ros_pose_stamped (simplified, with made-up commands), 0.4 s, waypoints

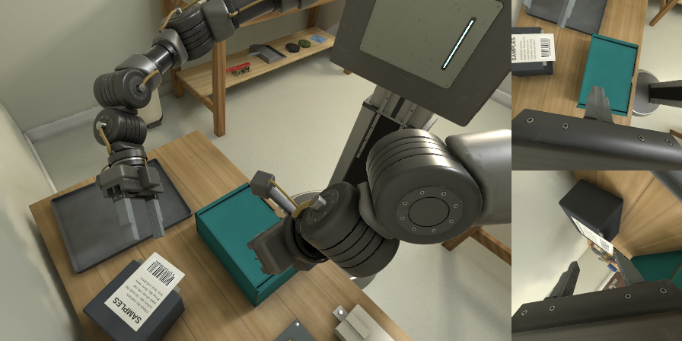R 728 -139 973, 37 83 -42, -63 -10 -77, 64. L 610 34 1030, -7 -50 -87, -99 13 0, 0. Base. Camera 815 157 1468, -52 -40 -75, -68 73 8
right_pose: {position: {x: 0.7277, y: -0.1394, z: 0.9729}, orientation: {x: -0.740, y: 0.400, z: 0.039, w: 0.539}}
right_gripper: {position: 0.0641}
left_pose: {position: {x: 0.6102, y: 0.0342, z: 1.0298}, orientation: {x: 0.636, y: -0.727, z: 0.171, w: 0.194}}
left_gripper: {position: 0.0000}
base: {forward: 0.0000, left: 0.0000, turn_left: 0.000}

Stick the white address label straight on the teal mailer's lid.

right_pose: {position: {x: 0.7394, y: -0.1105, z: 0.9498}, orientation: {x: -0.742, y: 0.395, z: 0.045, w: 0.540}}
left_pose: {position: {x: 0.6102, y: 0.0344, z: 1.0298}, orientation: {x: 0.635, y: -0.727, z: 0.171, w: 0.194}}
